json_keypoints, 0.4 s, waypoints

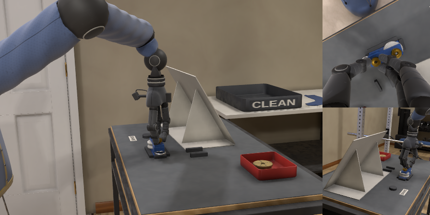R 711 58 86, 0 0 -100, 31 95 0, 17, tips 0 -24 177, 15 15 178, -15 15 178. Camera 721 -1333 464, 0 98 -20, 100 -1 -3
{"arm": {"points": [711.4, 58.0, 205.7, 705.6, 40.9, 85.6, 717.1, 75.9, 85.7], "thumb": [0.0, -24.1, 176.6], "index": [15.2, 15.5, 177.5], "middle": [-15.2, 15.1, 178.1]}}

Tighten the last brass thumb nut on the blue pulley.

{"arm": {"points": [711.2, 58.8, 205.9, 701.6, 53.2, 85.9, 720.3, 64.5, 85.9], "thumb": [0.0, -17.2, 174.0], "index": [15.2, 9.7, 175.4], "middle": [-15.2, 8.8, 175.8]}}
